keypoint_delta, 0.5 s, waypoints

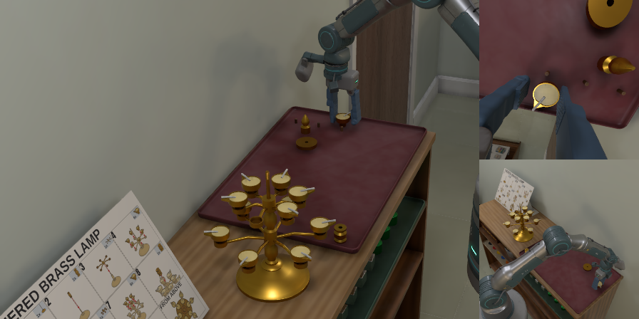R 207 1082 2018, -1 100 0, -88 -1 48, 51. Base. Camera 1961, -3 51 86, 100 6 0

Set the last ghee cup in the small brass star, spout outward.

R498494497457499524545500476 B500500500
